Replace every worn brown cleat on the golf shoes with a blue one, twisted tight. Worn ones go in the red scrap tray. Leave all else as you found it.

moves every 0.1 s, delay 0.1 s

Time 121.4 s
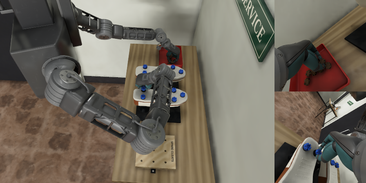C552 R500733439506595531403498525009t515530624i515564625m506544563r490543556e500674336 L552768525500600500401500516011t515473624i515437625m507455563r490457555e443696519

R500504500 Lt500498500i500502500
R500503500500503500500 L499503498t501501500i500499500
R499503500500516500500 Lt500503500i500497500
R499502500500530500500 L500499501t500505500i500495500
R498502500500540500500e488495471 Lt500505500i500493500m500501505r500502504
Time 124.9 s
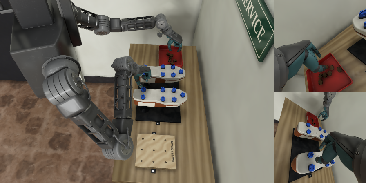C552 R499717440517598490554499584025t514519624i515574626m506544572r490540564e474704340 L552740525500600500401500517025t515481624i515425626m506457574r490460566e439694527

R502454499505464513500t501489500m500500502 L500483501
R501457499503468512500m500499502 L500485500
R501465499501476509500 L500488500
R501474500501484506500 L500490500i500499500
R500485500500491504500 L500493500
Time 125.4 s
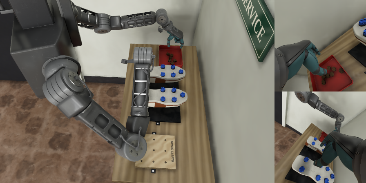C552 R499697440502600500508500600040t515508624i515585626m506543574r490541566e486694339 L552733525500600500401500517041t515492624i515415626m506457574r490460566e439692529

R500493500500496502500 L500496500
R500497500
hold
hold
hold
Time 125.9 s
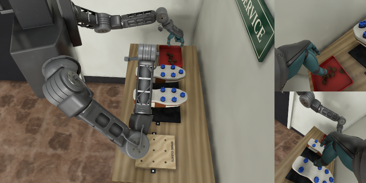C552 R499695440500600500505500600040t515508624i515585626m506543574r490541566e487693339 L552732525500600500401500517041t515492624i515415626m506457574r490460566e439692529

hold
hold
hold
hold
hold
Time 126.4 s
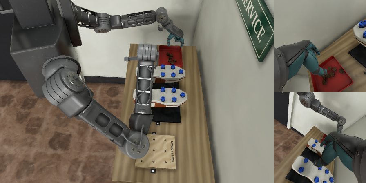C552 R499695440500600500505500600040t515508624i515585626m506543574r490541566e487693339 L552732525500600500401500517041t515492624i515415626m506457574r490460566e439692529

hold
hold
hold
hold
hold
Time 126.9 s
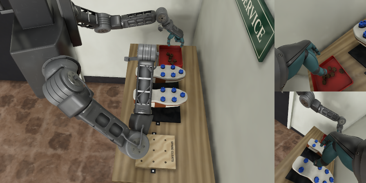C552 R499695440500600500505500600040t515508624i515585626m506543574r490541566e487693339 L552732525500600500401500517041t515492624i515415626m506457574r490460566e439692529

done
